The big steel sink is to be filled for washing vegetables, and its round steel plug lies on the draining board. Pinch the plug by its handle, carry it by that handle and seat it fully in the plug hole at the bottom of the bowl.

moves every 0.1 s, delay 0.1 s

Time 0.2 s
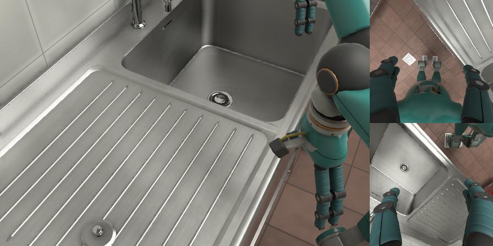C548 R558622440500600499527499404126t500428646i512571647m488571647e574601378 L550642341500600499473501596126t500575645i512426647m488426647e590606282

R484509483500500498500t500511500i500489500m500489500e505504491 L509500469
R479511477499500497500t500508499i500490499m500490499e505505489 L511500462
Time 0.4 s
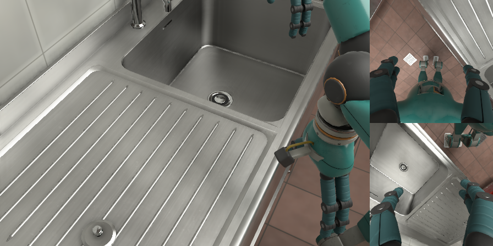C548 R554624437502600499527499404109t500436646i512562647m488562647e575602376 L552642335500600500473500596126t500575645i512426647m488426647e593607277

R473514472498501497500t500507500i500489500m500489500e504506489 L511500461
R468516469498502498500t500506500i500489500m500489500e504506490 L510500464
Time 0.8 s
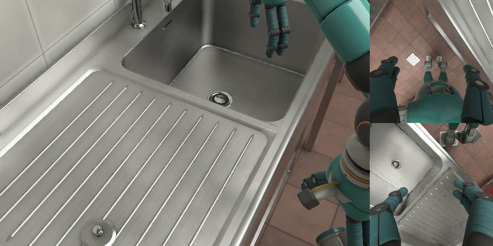C548 R541631423507600497525495403088t500444646i512549647m488549647e577605372 L556642319500600500473500596126t500575645i512426647m488426647e600609264

R465518464496503499500t500508500i500489500m500489500e498506495 L506500479
R465517465496504500500t500508500i500488500m500488500e495508496 L504500485
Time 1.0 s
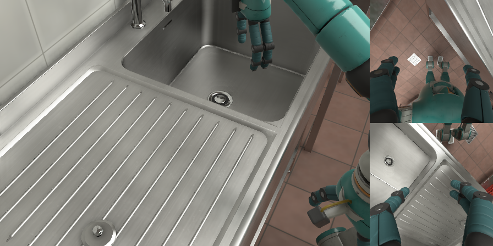C548 R533635415508599494522492403077t500448646i512543647m488543647e576606371 L558642314500600500473500596126t500575645i512426647m488426647e603610260

R465517465496504501500t500509500i500488500m500488500e492511496 L503500491
R466518465496504502500t500509500i500494500m500494500e491514495 L501500496
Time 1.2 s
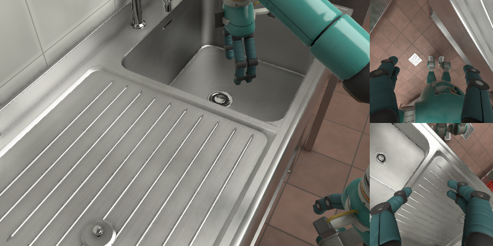C548 R525639407508599491519490402066t500453646i512536647m488536647e574609370 L559642311500600500473500596126t500575645i512426647m488426647e604611258

R466518465496504504500t500509500i500495500m500495500e491514495
R465518465496504505500t500510500i500496500m500496500
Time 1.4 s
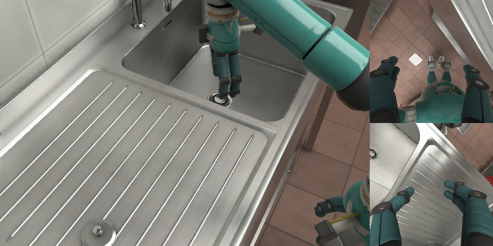C548 R518643400505599488517488402057t500459646i512533647m488533647e572612369 L559642311500600500473500596126t500575645i512426647m488426647e604611258

R466517465496504506500t500500499i500498500m500498500
R466517465496505507500t500510498i500490498m500490498
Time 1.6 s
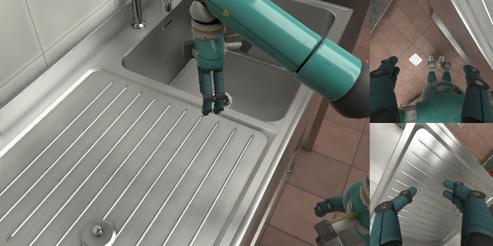C548 R510647392501599486514486402051t500463646i512531647m488531647e570616367 L559642311500600500473501596126t500575645i512426647m488426647e604611258

R466517465496505508500t500505500i500499500m500499500
R466518465497504509500
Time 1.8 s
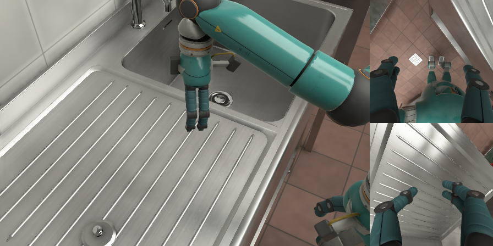C548 R502650384495598483511484402042t500467645i512527646m488527646e569619366 L559642311500600500473501596126t500575645i512426647m488426647e604611258

R466518465497503510500t500504500i500499500m500499500
R466518465497503511500t500501500i500502500m500502500
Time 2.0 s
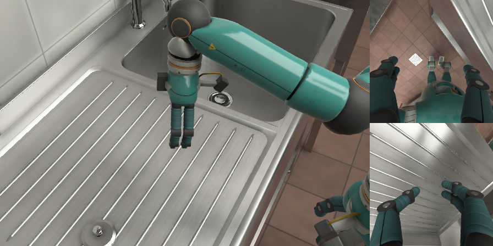C548 R494655376488598482510483402043t500468645i512529647m488529647e568623365 L559642311500600500473501596126t500575645i512426647m488426647e604611258

R466517465498503512500
R467517466499502512500e499514493
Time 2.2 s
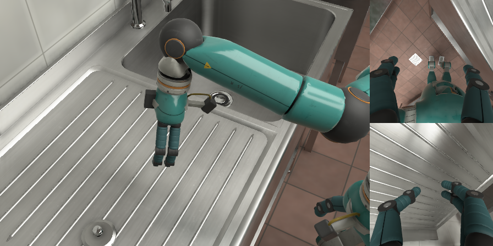C548 R486658368479596481509482402042t500469645i512529646m488529646e567626363 L559642311500600500473501596126t500575645i512426647m488426647e604611258

R468517467499502511500
R469516468499501510500
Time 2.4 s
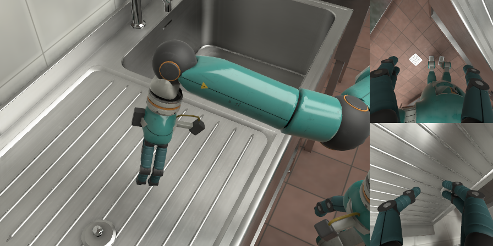C548 R479662360471594480509482402043t500469645i512530647m488530647e566629362 L559642311500600500473501596126t500575645i512426647m488426647e604611258

R471516472500500509500
R475513476501500507500
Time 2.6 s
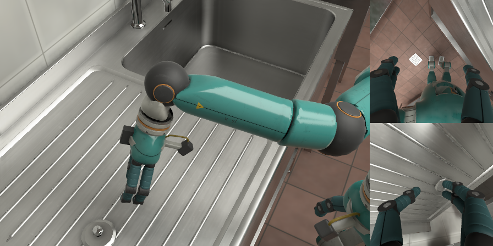C548 R473666354465592480510483402043t500469645i512530647m488530647e564633363 L558642311500600500473501596126t500575645i512426647m488426647e604611258

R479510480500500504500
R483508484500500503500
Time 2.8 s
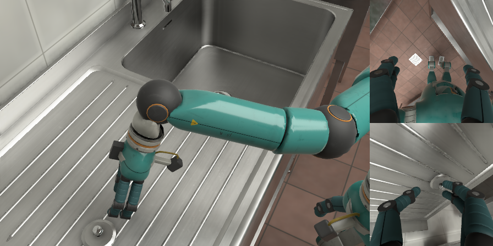C548 R468668349463591481511484402043t500469645i512530647m488530647e561635365 L559642311500600500473501596126t500575645i512426647m488426647e604611258

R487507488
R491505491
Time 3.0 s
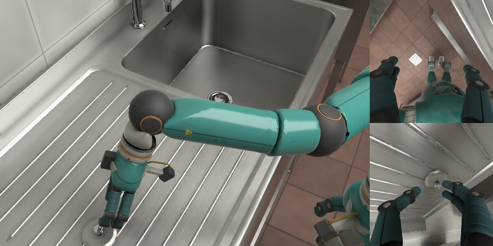C548 R465670346461590481511484402043t500469645i512530647m488530647e558637367 L559642311500600500473501596126t500575645i512426647m488426647e604611258

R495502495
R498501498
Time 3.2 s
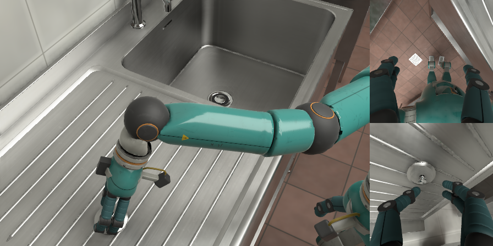C548 R463670345461590481511484402043t500469645i512530647m488530647e557637368 L558642311500600500473501596126t500575645i512426647m488426647e604611258

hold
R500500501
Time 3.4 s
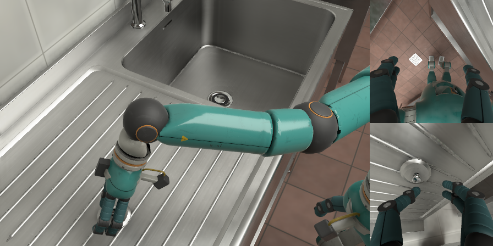C548 R463670345461590481511484402043t500469645i512530647m488530647e557637368 L559642311500600500473501596126t500575645i512426647m488426647e604611258

hold
R502499503
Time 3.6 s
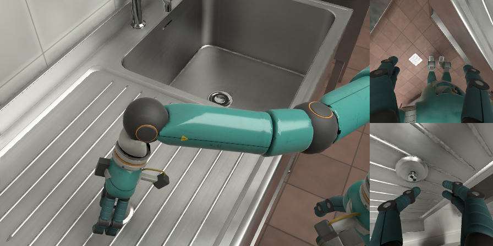C548 R463670345461590481511484402043t500469645i512530647m488530647e557637368 L559642311500600500473501596126t500575645i512426647m488426647e604611258

R507497509
R510498515t500505500i500495500m500495500
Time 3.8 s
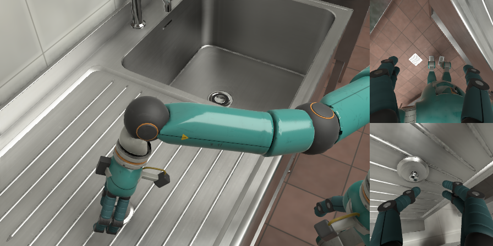C548 R465670347461590481511484402043t500469645i512530647m488530647e559637366 L558642311500600500473501596126t500575645i512426647m488426647e604611258

R512501519
R509507516
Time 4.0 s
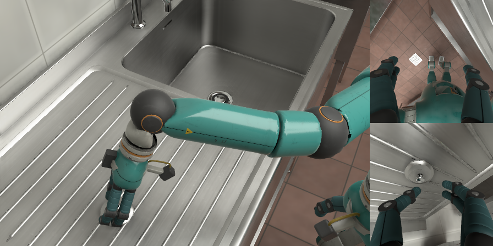C548 R467670351461590481511484402037t500472645i512527647m488527647e562636363 L559642311500600500473501596126t500575645i512426647m488426647e604611258

R500513506t500507499i500495499m500495499
R494515499t500501500i500499500m500499500 L500500500
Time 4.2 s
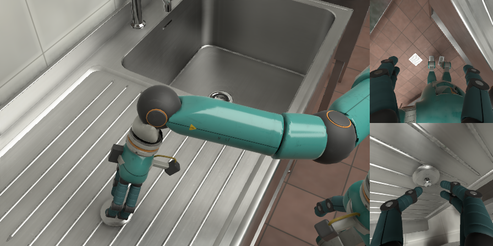C548 R468673352461590481511484402033t500475645i512525646m488525646e563638362 L559642311500600500473501596126t500575645i512426647m488426647e604611258

R494513498
R497507499
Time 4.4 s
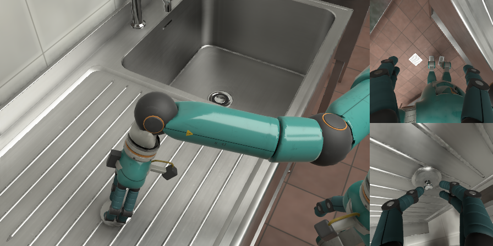C548 R466676352461590481511484402031t500476645i512524646m488524646e562639363 L558642311500600500473501596126t500575645i512426647m488426647e604611258

hold
R500501500
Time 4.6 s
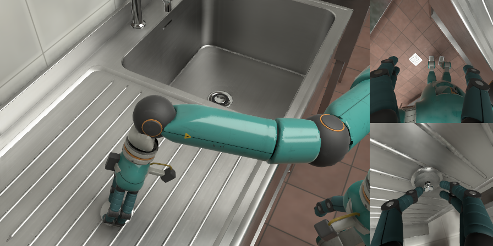C548 R466676352461590481511484402032t500475645i512524646m488524646e561639363 L559642311500600500473501596126t500575645i512426647m488426647e604611258

hold
hold
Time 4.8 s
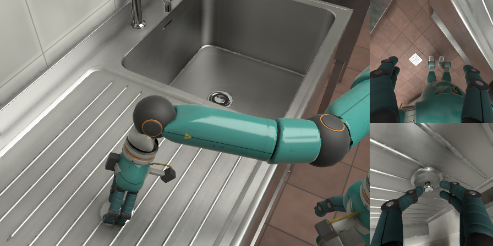C548 R466676352461590481511484402032t500475645i512524646m488524646e561640363 L559642311500600500473501596126t500575645i512426647m488426647e604611258

R503500504t500501500i500499500m500499500
R506500508t500504499i500497499m500497499
